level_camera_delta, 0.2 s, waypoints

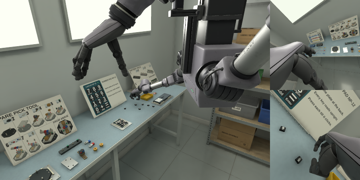R -19 715 1448, 2 99 15, -86 -6 51, 10, tips 15 29 109, 22 64 109, 5 43 74, -11 40 66, -27 38 59. L -90 128 429, 0 100 0, 100 0 -4, 96, tips 15 12 123, 26 -105 124, 5 -106 125, -16 -106 122, -40 -102 103. Base. Camera 759, -1 39 92, 100 3 0

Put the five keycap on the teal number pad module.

R500511486515527494501t500500500i500499500m500500500r500500500l500500500 L500500500 B500500500
